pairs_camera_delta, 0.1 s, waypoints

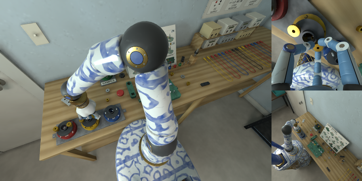R -236 139 630, -1 57 82, 85 -43 30, 18, tips 0 -14 144, 18 2 144, -14 12 145. Base. Head -22 55. Camera 675, 0 -57 -82

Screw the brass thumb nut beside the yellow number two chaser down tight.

position x=+0 y=+0 z=-1 rotation rx=-0.5 ry=+14.9 rz=+21.3 grip=-18 thumb thumb_x=+0 thumb_y=+10 thumb_z=-5 index index_x=-25 index_y=+6 index_z=-10 middle middle_x=+14 middle_y=-20 middle_z=-11 | base forward=+0 left=+0 turn_left=+0.0 | head pan=+0.2 tilt=+0.0
